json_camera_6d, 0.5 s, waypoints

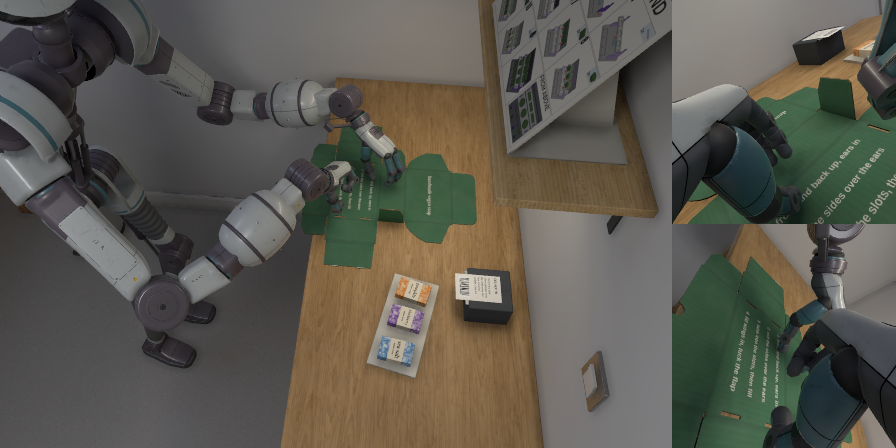R 32 -75 1639, 35 58 73, 38 -81 45, 25, tips 24 27 133, 25 89 135, 8 54 93. L 135 -139 1743, 10 80 59, -83 -26 50, 36, tips 21 -30 153, 30 -86 155, 6 -87 154. Base. Camera 2220, 0 -59 -81
{"right": {"position": [0.032, -0.075, 1.639], "rotation": [-0.854, -0.120, 0.506, 0.382, -0.805, 0.454], "gripper": 0.025, "thumb": [0.024, 0.027, 0.133], "index": [0.025, 0.089, 0.135], "middle": [0.008, 0.054, 0.093]}, "left": {"position": [0.135, -0.139, 1.743], "rotation": [-0.555, 0.537, -0.636, -0.826, -0.264, 0.498], "gripper": 0.036, "thumb": [0.021, -0.030, 0.153], "index": [0.030, -0.086, 0.155], "middle": [0.006, -0.087, 0.154]}, "base": [0.000, 0.000, 0.000]}

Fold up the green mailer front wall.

{"right": {"position": [-0.091, -0.074, 1.676], "rotation": [-0.849, 0.151, 0.506, 0.181, -0.817, 0.547], "gripper": 0.024, "thumb": [0.025, 0.028, 0.134], "index": [0.024, 0.089, 0.135], "middle": [0.008, 0.054, 0.093]}, "left": {"position": [0.135, -0.130, 1.753], "rotation": [-0.552, 0.540, -0.635, -0.827, -0.259, 0.499], "gripper": 0.045, "thumb": [0.021, -0.020, 0.155], "index": [0.030, -0.086, 0.155], "middle": [0.006, -0.086, 0.154]}, "base": [0.000, 0.000, 0.000]}
